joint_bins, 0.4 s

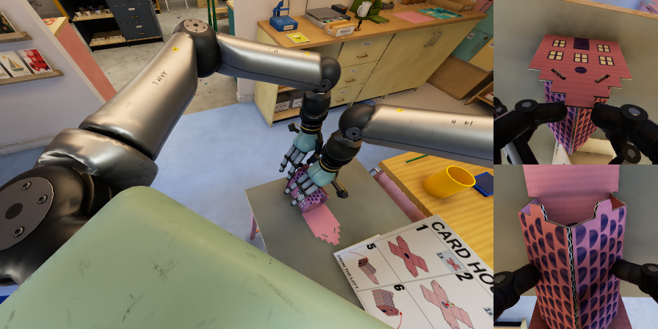R joints 100 15 -111 102 -70 5 33, 478 -42 92, -1 0 -100, -80 60 0, 58, tips 0 -38 135, 23 103 129, 0 37 137, -23 100 131. L joints 99 17 -105 86 -71 22 -56, 523 19 137, -18 -19 -97, 80 -60 -3, 17, tips 0 21 129, 23 -79 145, 0 -14 130, -23 -78 145. Torso joints 758. Base. Camera 119 34 653, 49 27 -83, 48 -88 0

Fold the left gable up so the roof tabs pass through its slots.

129 134 131 129 129 136 123 115 128 128 128 128 128 128 128 128 128 128 128 128 128 128 128 128 128 128 128 5 128 128 128 128 128 128 128 128 128 128 128 128 128 128 128 128
